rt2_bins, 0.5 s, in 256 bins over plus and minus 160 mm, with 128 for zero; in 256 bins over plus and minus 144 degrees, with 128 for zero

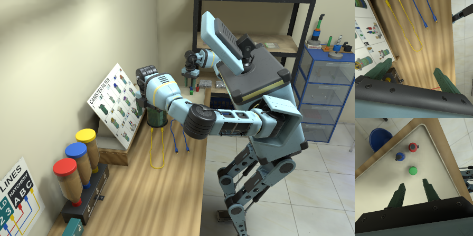R 272 -540 83, 0 0 -100, -82 57 0, 46. L 541 105 282, 0 0 -100, -73 69 0, 110. Base. Camera 511 1105 977, -7 -82 -57, -100 9 0

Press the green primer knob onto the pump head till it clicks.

0 117 116 115 128 128 132 149 128 128 128 128 128 128 0 128 128 128
